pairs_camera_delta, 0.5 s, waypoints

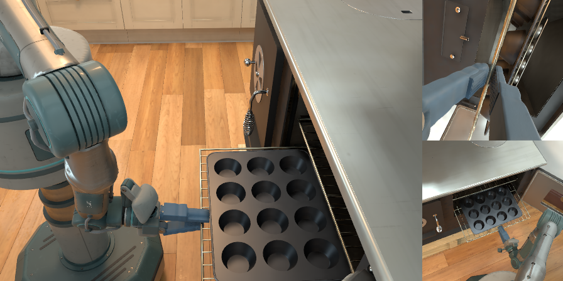R -17 176 814, 99 9 13, 15 -75 -65, 8. Camera 760, 0 -75 -66

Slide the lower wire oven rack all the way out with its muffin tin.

position x=-14 y=-3 z=-5 rotation rx=+0.0 ry=-0.6 rz=+0.8 grip=+22
